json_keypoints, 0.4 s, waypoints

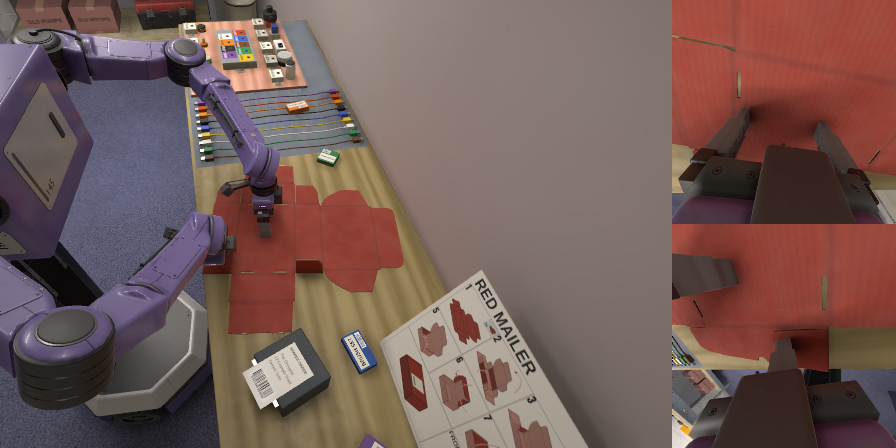R 407 -65 24, 3 40 -91, -8 -91 -41, 0. L 518 39 15, 0 0 -100, -9 -100 0, 94. Base. Camera 539 -612 832, 16 60 -79, 98 -15 9
{"right": {"points": [403.1, -113.9, 133.8, 407.8, -56.2, 28.2, 406.2, -74.4, 20.1]}, "left": {"points": [517.9, 38.9, 134.8, 513.3, -17.8, 14.9, 523.1, 95.5, 14.8]}, "base": [0.0, 0.0, 0.000]}

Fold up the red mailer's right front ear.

{"right": {"points": [407.1, -182.4, 172.3, 411.5, -132.3, 62.9, 409.8, -151.0, 56.1]}, "left": {"points": [518.6, 40.1, 124.8, 513.3, -17.0, 4.9, 523.1, 96.5, 4.6]}}
